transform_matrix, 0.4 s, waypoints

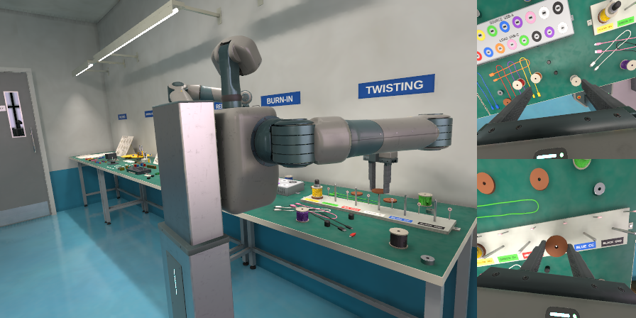R 697 -113 110, 0 0 -100, -18 -98 0, 55. L 430 448 283, 0 0 -100, 0 -100 0, 128. Base. Camera -416 -718 456, 55 82 -16, 82 -56 -6
right matrix: 0.984 -0.176 0.000 0.697 -0.176 -0.984 -0.001 -0.113 0.000 0.001 -1.000 0.110; gripper: 0.055
left matrix: 1.000 0.001 -0.001 0.430 0.001 -1.000 -0.002 0.448 -0.001 0.002 -1.000 0.283; gripper: 0.128
base: 0.000 0.000 0.000

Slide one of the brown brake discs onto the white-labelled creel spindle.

right matrix: 0.984 -0.176 0.002 0.697 -0.176 -0.984 -0.001 -0.113 0.002 0.001 -1.000 0.039; gripper: 0.045
left matrix: 1.000 0.001 0.000 0.430 0.001 -1.000 -0.001 0.448 0.000 0.001 -1.000 0.283
